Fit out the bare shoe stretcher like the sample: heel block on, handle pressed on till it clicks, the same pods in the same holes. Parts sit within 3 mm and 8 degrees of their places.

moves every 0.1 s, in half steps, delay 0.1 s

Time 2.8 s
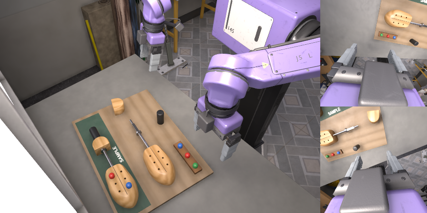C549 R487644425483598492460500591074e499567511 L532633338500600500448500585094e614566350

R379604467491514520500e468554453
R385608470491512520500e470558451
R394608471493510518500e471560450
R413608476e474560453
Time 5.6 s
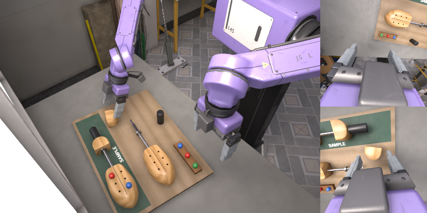C549 R453678403472594480443500582074e488594489 L532633338500600500448500585094e614566350

R497504497500518500500
R497504497500520500500
R499504496500522500500
R499504496500522500500
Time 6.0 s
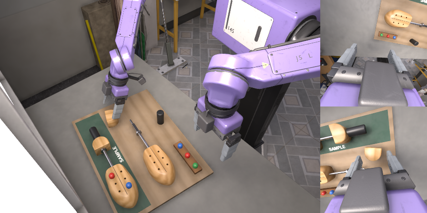C549 R453679403470594483450500587074e489594488 L532633338500600500448500585094e614566350

R499504496500522500500
R499506499500522500500
R500506497500522500500
R497508497500522500500
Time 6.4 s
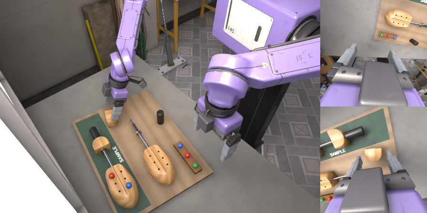C549 R453679402468594486460500592074e490594484 L532633338500600500448500585094e614566350

R492524494500518500500
R486540494e500534477
R483552494
R483550494500502500500
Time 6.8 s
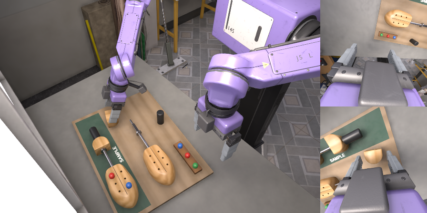C549 R451684402467594489469500595074e491597480 L532633338500600500448500585094e614566350

R487536496
R493520498500502500460
R497508500500500500460
R500502500500500500460
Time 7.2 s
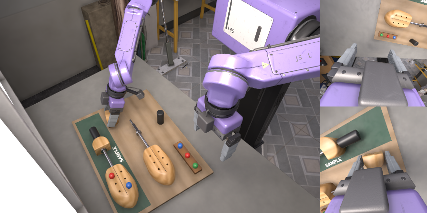C549 R449688401468594490470500595055e491600479 L532633338500600500448500585094e614566350

R500500500500500500490
R500496500500500500490
R500476500500500500490
R500448500500498500500
R503414500500490500500e498456527
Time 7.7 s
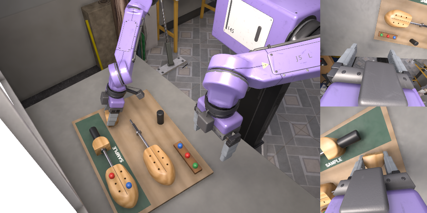C549 R449686401467594490469500595055e491599479 L532633338500600500448500585094e614566350

R507396502500476500500e494452542
R511412506500458500500
R514440506500440500500
R518472507500428500500
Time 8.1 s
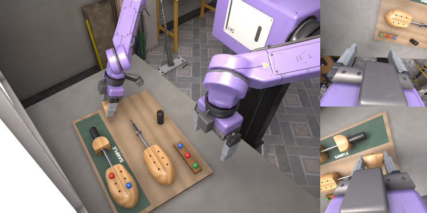C549 R450674401469594486458500591055e490594484 L532633338500600500448500585094e614566350

R518488507500422500500
R521496507500420500500e476524556
R521500507500420500500e478532555
R522500509500420500500e479536548
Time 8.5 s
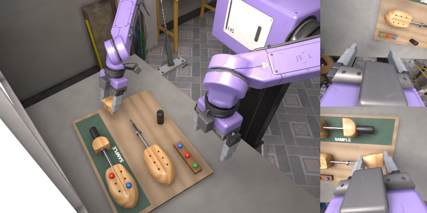C549 R453671402477594475426500567055e487594492 L532633338500600500448500585094e614566350

R522500509500420500500e484534544
R524500510500420500500e487534538
R522500512500420500500e488536531
R522500512500420500500
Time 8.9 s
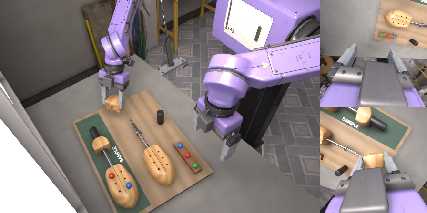C549 R456671404489594468405500532055e485599499 L532633338500600500448500585094e614566350

R522500512500420500500
R522500512500420500500
R522502515500420500500
R522504515499420499500
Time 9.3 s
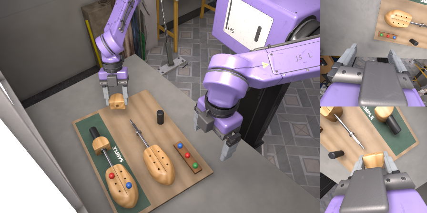C549 R460671405504594467401500487055e483605503 L532633338500600500448500585094e614566350

R522514515499424499500e497538497
R520544512500438500500
R515574507500454500500
R511592500
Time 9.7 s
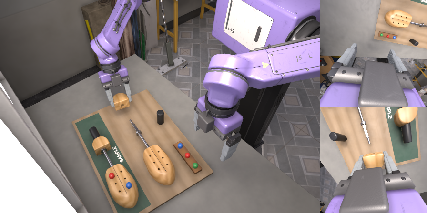C549 R463674407515594470410500456055e483609502 L532633338500600500448500585094e614566350

R510590493
R513566482
R517540475499498501500
R515518478
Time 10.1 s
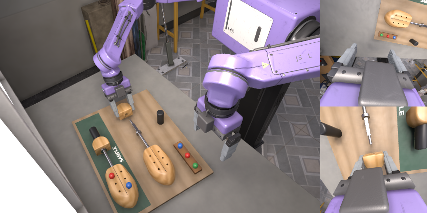C549 R465687406518594471414500448055e483616498 L532633338500600500448500585094e614566350

hold
hold
hold
hold
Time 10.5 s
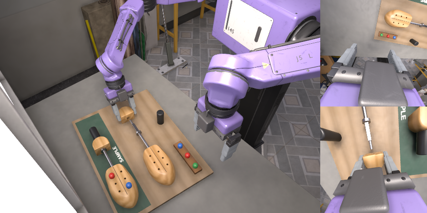C549 R466688404518594471414500448055e484616497 L532633338500600500448500585094e614566350

R509500492
R516500485e503506492
R523500472
R526500466
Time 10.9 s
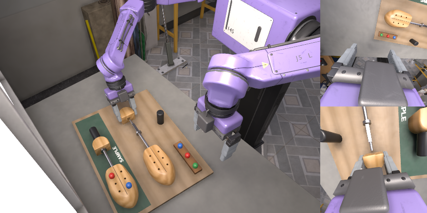C549 R467688402518594471414500448055e484616496 L532633338500600500448500585094e614566350

R526500461
R525500459
R526500458
R526500458
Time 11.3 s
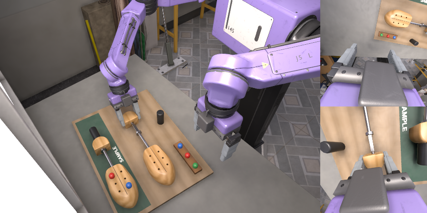C549 R471688397518594471414500448055e485617492 L532633338500600500448500585094e614566350

R526500458
R525500459
R525500462
R523500466
